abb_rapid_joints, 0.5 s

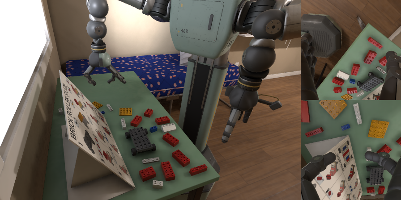R joints 119 48 -128 118 -68 10 9, 466 -265 173, 0 1 -100, -83 55 1, 49, tips 0 -36 135, 23 99 133, 0 31 134, -23 99 133. L joints 119 63 -124 134 -76 4 -23, 378 298 170, -1 0 -100, 100 -1 -1, 126, tips 0 76 145, 23 -74 147, 0 -74 147, -23 -74 147. Torso joints 682. Base. Camera 928 355 530, -70 -51 -50, -62 79 5
T_ROB_R: MoveAbsJ [119.3,48.1,-127.7,117.9,-67.7,10.2,9.2], vmax, fine, tool0;
T_ROB_R: g_MoveTo 49.2;
T_ROB_R: Set_thumb [0.0,-35.7,135.1];
T_ROB_R: Set_index [23.0,98.6,132.7];
T_ROB_R: Set_middle [0.0,31.2,133.9];
T_ROB_R: Set_ring [-23.0,98.6,132.7];
T_ROB_L: MoveAbsJ [118.8,63.4,-123.7,134.4,-75.8,3.9,-22.6], vmax, fine, tool0;
T_ROB_L: g_MoveTo 126.1;
T_ROB_L: Set_thumb [0.0,75.7,144.9];
T_ROB_L: Set_index [23.0,-74.1,146.5];
T_ROB_L: Set_middle [0.0,-74.1,146.5];
T_ROB_L: Set_ring [-23.0,-74.1,146.5];
Set_torso [681.9];
Set_base [0.0,0.0,0.0];

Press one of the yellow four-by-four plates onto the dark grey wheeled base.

T_ROB_R: MoveAbsJ [118.0,58.9,-131.8,113.3,-69.1,6.9,-27.3], vmax, fine, tool0;
T_ROB_R: g_MoveTo 54.2;
T_ROB_R: Set_thumb [0.0,-37.3,133.8];
T_ROB_R: Set_index [23.0,102.6,128.8];
T_ROB_R: Set_middle [0.0,35.6,134.7];
T_ROB_R: Set_ring [-23.0,102.6,128.8];
T_ROB_L: MoveAbsJ [118.7,63.4,-123.7,134.3,-75.8,3.9,-22.7], vmax, fine, tool0;
Set_base [0.0,0.1,0.0];
